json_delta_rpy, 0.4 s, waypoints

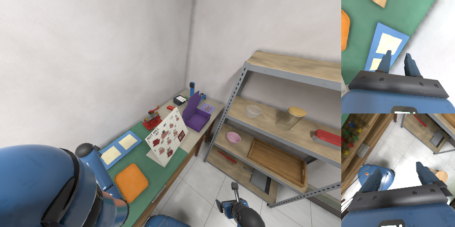R 319 -216 1038, 41 0 -91, 38 -91 17, 94. L 308 612 1051, 23 41 -88, 4 90 43, 38. Base. Camera 111 25 1764, 70 23 -67, 31 -95 0

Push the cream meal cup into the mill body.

{"right": {"position": {"x": -0.9, "y": 0.3, "z": 0.3}}, "left": {"position": {"x": -28.4, "y": 1.3, "z": -12.3}, "rotation": {"roll": 0.9, "pitch": 2.9, "yaw": 4.8}, "grip": 0.30}}
